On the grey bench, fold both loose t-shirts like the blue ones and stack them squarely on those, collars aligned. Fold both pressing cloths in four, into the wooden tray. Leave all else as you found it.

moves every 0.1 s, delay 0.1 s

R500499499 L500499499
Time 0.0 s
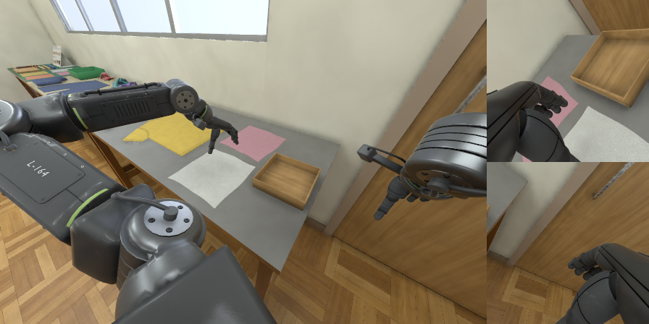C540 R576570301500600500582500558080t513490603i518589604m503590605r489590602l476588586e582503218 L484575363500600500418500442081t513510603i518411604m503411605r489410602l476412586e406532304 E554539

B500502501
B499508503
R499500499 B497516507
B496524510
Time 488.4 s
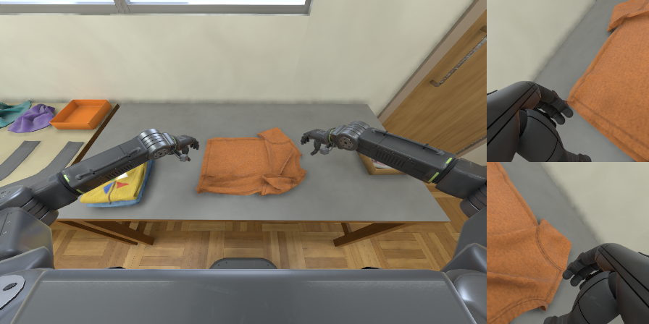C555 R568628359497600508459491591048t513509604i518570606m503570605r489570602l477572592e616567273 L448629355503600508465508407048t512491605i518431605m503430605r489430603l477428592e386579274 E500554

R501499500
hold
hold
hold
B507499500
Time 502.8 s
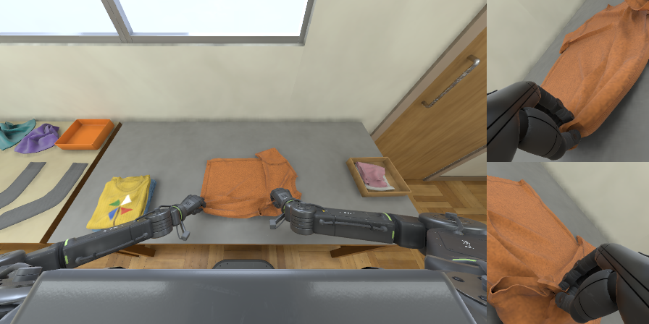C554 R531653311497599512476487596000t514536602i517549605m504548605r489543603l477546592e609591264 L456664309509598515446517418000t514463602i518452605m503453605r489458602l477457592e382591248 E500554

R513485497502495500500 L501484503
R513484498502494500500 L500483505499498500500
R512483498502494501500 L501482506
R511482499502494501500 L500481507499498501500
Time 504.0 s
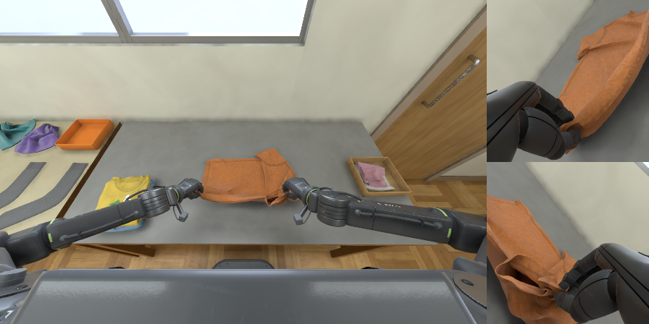C555 R540634313494599515463484592000t514536602i517549605m504548605r489543603l477546592e620575259 L456645318506599511451513414000t514463602i518452605m503453605r489458602l477457592e380583255 E500554

R504473516 L500476514499498501500r500501500
R504473517499499499500e502483508 L500476514498498501500e499491514
R504473518499499499500 L501476515
R503472519 L500476515
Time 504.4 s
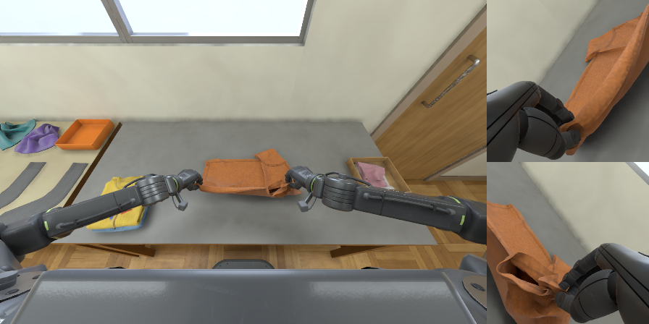C555 R542625319494599514462485591000t514536602i517549605m504548605r489543603l477546592e621570261 L456638323505599509452511413000t514463602i518452605m503453605r489459602l477457592e380581259 E500554

R502472519499499500500 L500476515500499500500
R501472518 L500475516500499500500
R501472518 L500475517
R501472518500501499500 L500475518499499500500
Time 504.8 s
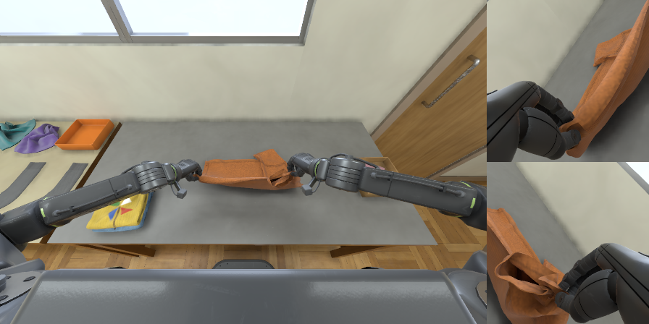C555 R542616325494599513461486591000t514536602i517549605m504548605r489543603l477546592e621566264 L456630328505599509453510412000t514463602i518452605m503453605r489459602l477457592e380579263 E500554

R500472518 L500475518
R500472519 L500475519500499501500
R500472519500501500500 L500475519500499501500
R500472519499502500500 L500476519
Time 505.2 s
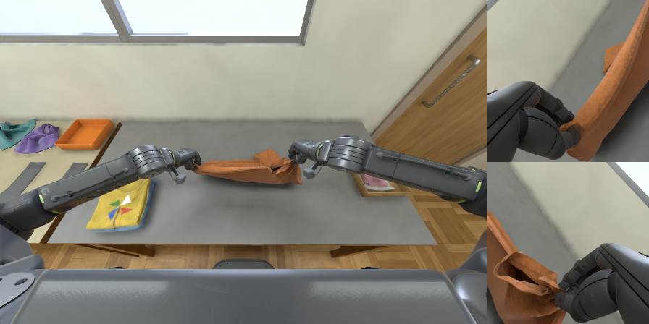C555 R543609331495599512462487592000t514536602i517549605m504548605r489543603l477546592e620564267 L456623334504600508454509412000t514463602i518452605m503453605r489459602l477457592e381578266 E500554

R501472520 L500476520500499500500
R501472520 L500476520500499500500
R500473521500501500500 L500476521
R500474521500502500500 L500477521499499500500
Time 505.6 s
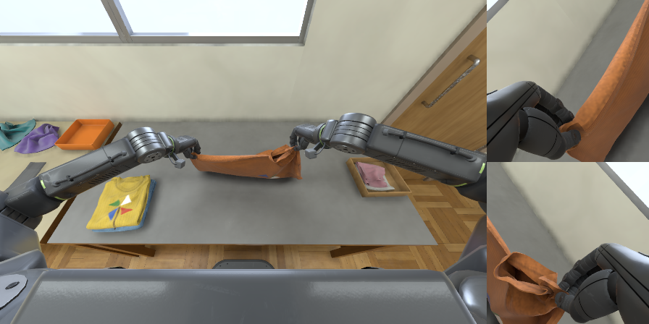C555 R543600338496599511464488592000t514536602i517549605m504548605r489543603l477546592e619562271 L456615341504600508455509411000t514463602i518452605m503453605r489459602l477457592e383576271 E500554

R500474521 L500477521
R500474521500502499500e492489516 L500478521500498500500
R500475521 L500478521
R500475522 L500479520500499501500
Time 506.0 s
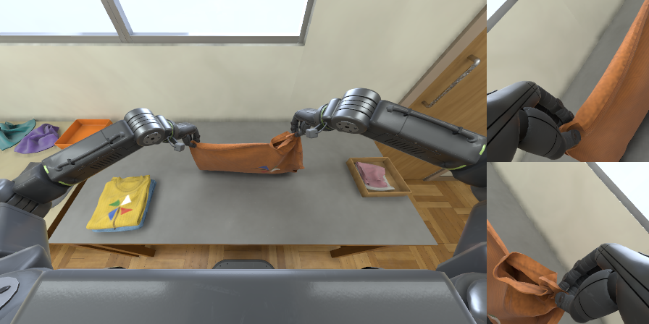C555 R543590346496599511465488593000t514536602i517549605m504548605r489543603l477546592e616558277 L456607349504600507456508410000t514463602i518452605m503453605r489459602l477457592e386575277 E500554

R500477522500501500500 L500480520500499501500
R500477522500502500500 L500480521
R500478521500502500500 L500481521501499500500
R500479521500502500500 L500482520501499500500
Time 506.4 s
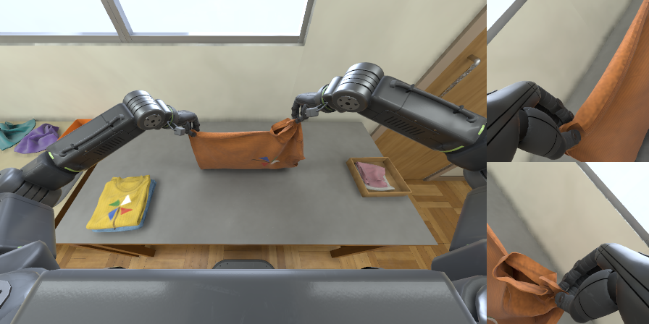C555 R543583353497599510467489594000t514536602i517549605m504548605r489543603l477546592e612555282 L456601356503600507457507410000t514463602i518452605m503453605r489459602l477457592e390573283 E500554

R500480521501502500500 L500483520501499499500
R500481521501502500500 L500483520501499499500
R501481521501502500500 L500484520501498500500
R500482521501502500500 L500484520e511491515
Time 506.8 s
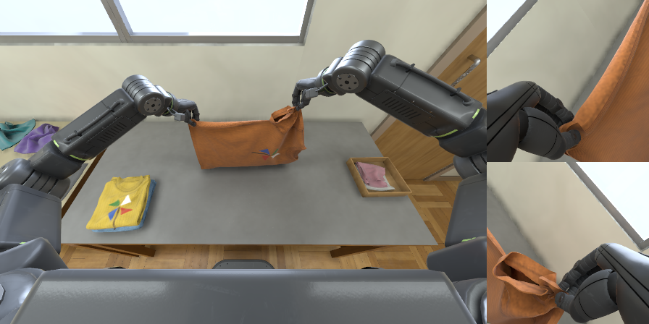C555 R543577361497599511469489594000t514536602i517549605m504548605r489543603l477546592e609553286 L456595363504600507458508410000t514463602i518452605m503453605r489459602l477457592e393572287 E500554

R500483521501502500500 L500485519501499500500
R500484520502502500500 L500485519
R500484519502502500500 L500486518502499500500
R500485519 L500487518
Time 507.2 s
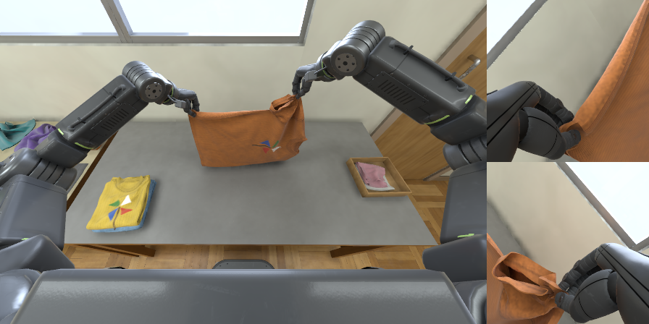C555 R543572368497599512471488595000t514536602i517549605m504548605r489543603l477546592e605551290 L456591370504600508459509409000t514463602i518452605m503453605r489459602l477457592e396569291 E500554

R500486518501502500500 L500487518
R500486518501502500500 L500488517501499499500
R500487517 L500489516
R500488517501502500500 L500490515
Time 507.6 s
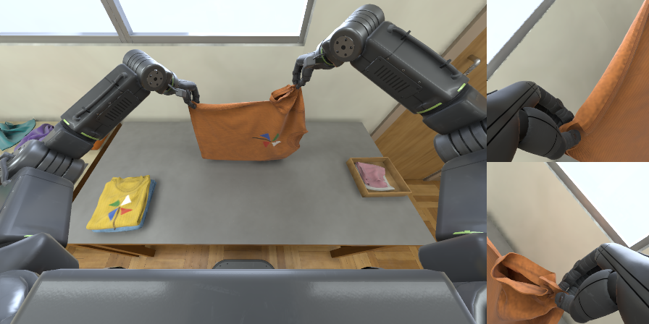C555 R543567374497599512473487595000t514536602i517549605m504548605r489543603l477546592e601549294 L456587376504600509460510409000t514463602i518452605m503453605r489459602l477457592e400567295 E500554

R500489515 L500490514501499500500
R500490514 L500490513
R500491513502501501500 L500491512501499500500
R500491512 L500493511501499500500
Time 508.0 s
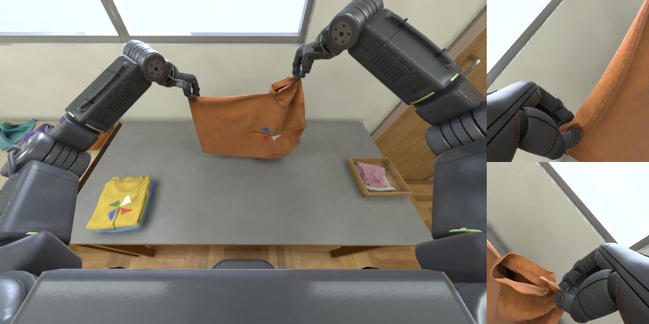C555 R544564380497599513474487596000t514536602i517549605m504548605r489543603l477546592e597548297 L456584381504599509461510409000t514463602i518452605m503453605r489459602l477457592e403566298 E500554

R500492511501501500500 L500493510
R500493510501501500500 L500494509
R500495506 L500496506
hold
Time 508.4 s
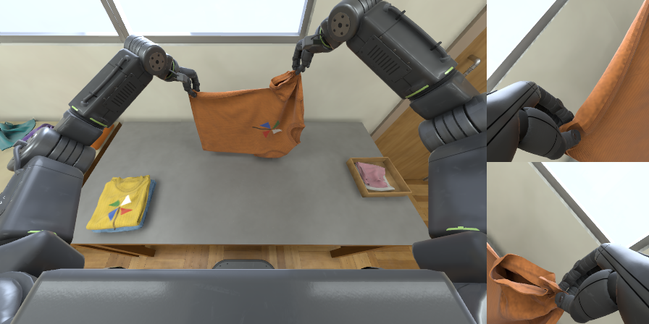C555 R543562383496599514475486596000t514536602i517549605m504548605r489543603l477546592e595547298 L457583384504599510461511408000t514463602i518452605m503453605r489459602l477457592e405565299 E500554

hold
hold
hold
hold
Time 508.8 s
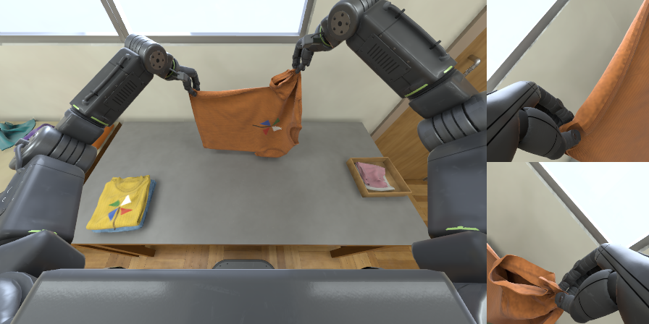C555 R544562384496599514475485596000t514536602i517549605m504548605r489543603l477546592e595547299 L456582385504599510461511408000t514463602i518452605m503453605r489459602l477457592e406564300 E500554

hold
hold
hold
hold
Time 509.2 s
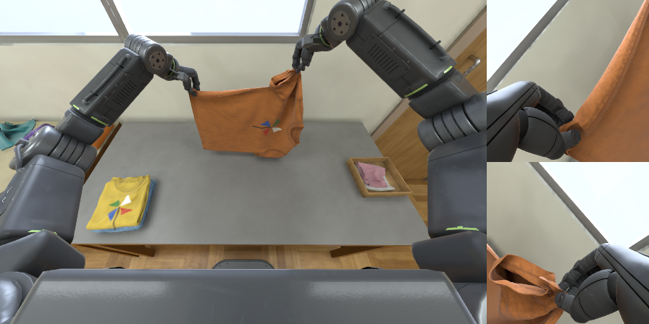C555 R544562384496599514475485596000t514536602i517549605m504548605r489543603l477546592e595547299 L456582385504599510461511408000t514463602i518452605m503453605r489459602l477457592e406564300 E500554

hold
hold
hold
hold
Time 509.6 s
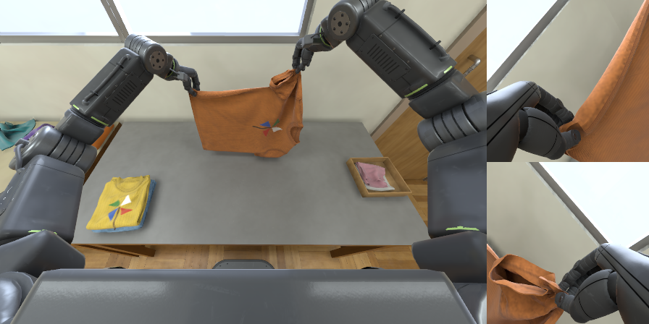C555 R544562384496599514475485596000t514536602i517549605m504548605r489543603l477546592e595547299 L456582385504599510461511408000t514463602i518452605m503453605r489459602l477457592e406564300 E500554

hold
hold
hold
hold
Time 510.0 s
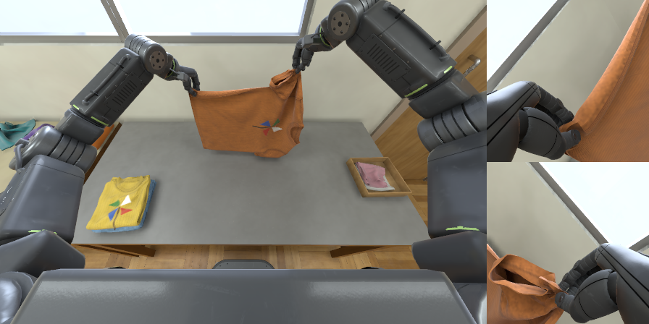C555 R544562384496599514475485596000t514536602i517549605m504548605r489543603l477546592e595547299 L456582385504599510461511408000t514463602i518452605m503453605r489459602l477457592e406564300 E500554

hold
hold
hold
hold
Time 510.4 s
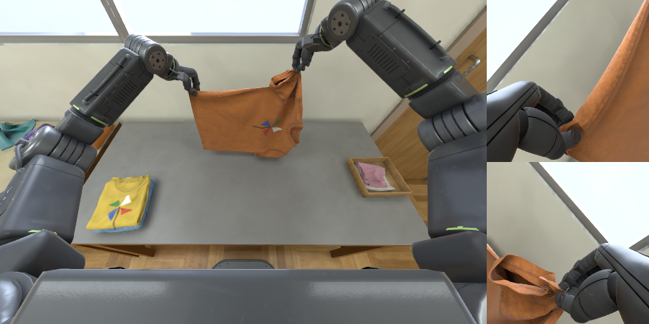C555 R544562384496599514475485596000t514536602i517549605m504548605r489543603l477546592e595547299 L456582385504599510461511408000t514463602i518452605m503453605r489459602l477457592e406564300 E500554

R500502501 L500502500
R500505503 L500505502
R501507505501500500500e496501503 L500508504
R501508505e498501501 L500509504501499500500
R501509505502500500500 L499510503
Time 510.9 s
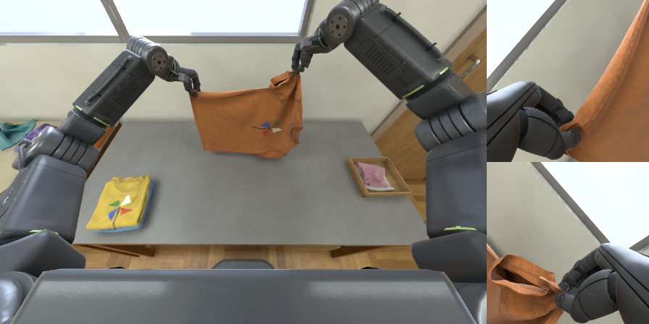C555 R544564385497599514475485596000t514536602i517549605m504548605r489543603l477546592e594547299 L456584386504599510461511408000t514463602i518452605m503453605r489459602l477457592e406565300 E500554

R501510503502500501500 L500511502502500499500
R501511501502500501500 L500512502
R501512500502500501500 L500513502
R501513498503500501500 L500513501501500499500
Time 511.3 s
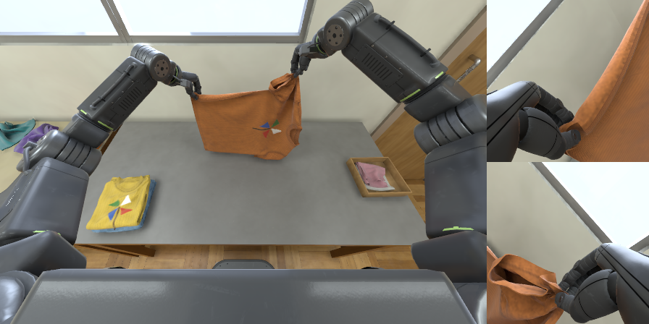C555 R544568387496599517475483595000t514536602i517549605m504548605r489543603l477546592e595549298 L456589388505599512462513409000t514463602i518452605m503453605r489459602l477457592e407567299 E500554

R500515496503500501500 L500514500502500499500
R500515492504499501500 L499515499
R500515489504499501500 L499515497503501499500
R500515488504499501500 L499516494503501499500
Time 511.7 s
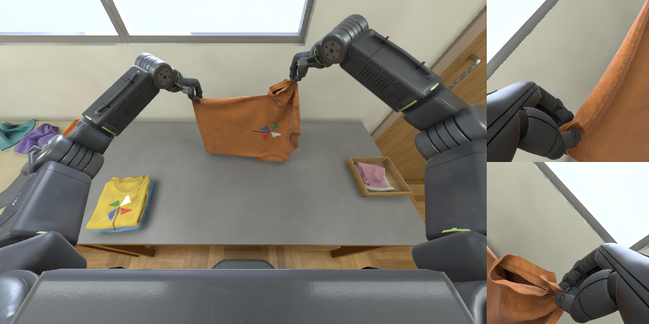C555 R544572386495598520475479595000t514536602i517549605m504548605r489543603l477546592e597552297 L456593388506599513462514409000t514463602i518452605m503453605r489459602l477457592e406569299 E500554

R500515487503499501500 L500516491504502499500
R500516487503499501500 L500517489504502498500
R500516487 L500517488504502498500
R500516486501498500500 L499517487503502498500
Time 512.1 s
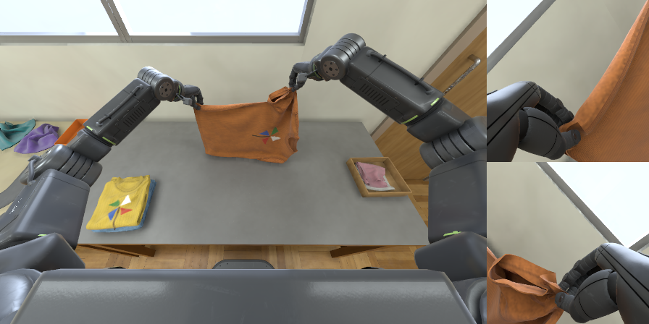C555 R544578382494597524474475593000t514536602i517549605m504548605r489543603l477546592e601556293 L456599386508598518460520410000t514463602i518452605m503453605r489459602l477457592e403574295 E500554

R500515486 L499517486502502499500
R500515485501498500500 L500517486502501499500e492506491
R500516484 L500517486
R500516483501498501500 L500517485501501499500
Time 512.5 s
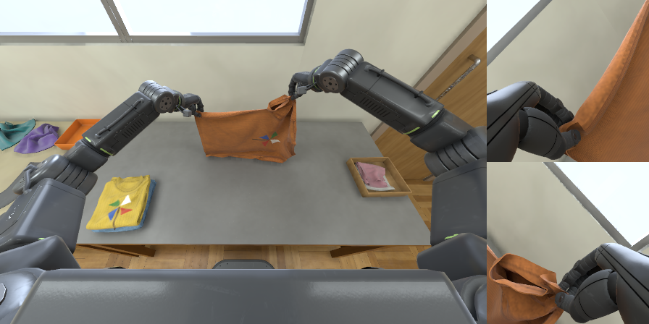C555 R544583378493597525473474593000t514536602i517549605m504548605r489543603l477546592e604558291 L456604382509598520459522412000t514463602i518452605m503453605r489459602l477457592e401577292 E500554

R500516482 L500516484501501499500
R500516481 L500516483
R500516481501499500500 L500517482502501500500
R500516480501498500500 L499517481
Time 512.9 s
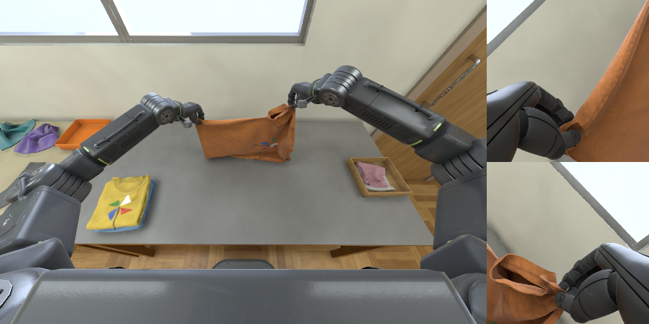C555 R544589372492596526471473592000t514536602i517549605m504548605r489543603l477546592e608562286 L456611377510597521458524412000t514463602i518452605m503453605r489459602l477457592e397580287 E500554

R500516479 L500516481502502499500
R500516479501498501500 L500516480
R500517479e509504488 L500516479
R500517478501498501500 L500517479501501499500
